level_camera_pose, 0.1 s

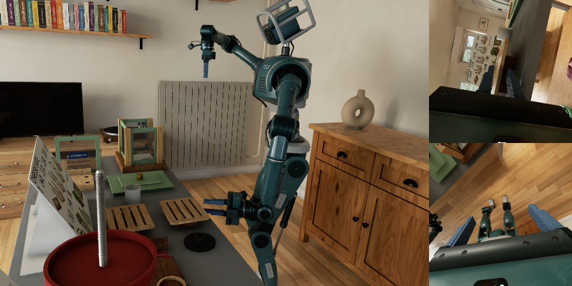R -38 134 1751, 0 100 0, -1 0 100, 110. L 2 553 1114, -100 0 7, 0 100 0, 26. Base. Camera 593, 2 27 96, 100 -6 0
R491533688500600500499500600110 L501638528400500507500600500026 B500500500

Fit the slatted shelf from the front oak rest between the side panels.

L496639526400500507500600500026
